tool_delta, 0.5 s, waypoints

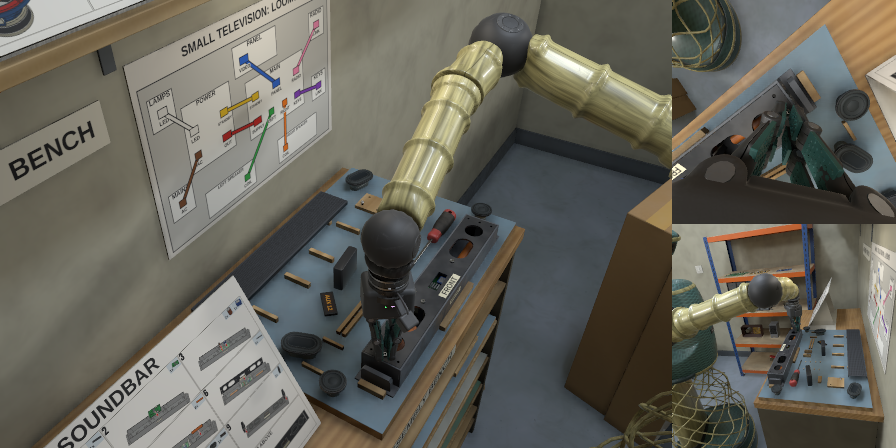R 76 809 689, 0 100 0, -100 0 -8, 7. Base. Camera 897, 0 62 78, 100 1 0

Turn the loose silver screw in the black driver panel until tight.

R506490501500500617493 B500500500
